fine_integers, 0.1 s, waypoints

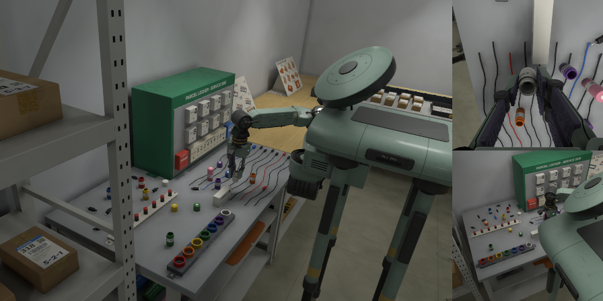R 531 -66 116, 0 -1 -100, 100 0 0, 25. Base. Camera -9 1142 857, 40 -81 -43, -88 -48 8
53144,-6627,11583,22155,22143,-104,2522,0,0,0

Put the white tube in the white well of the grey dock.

50250,3491,10936,22177,22253,0,2145,19,46,7
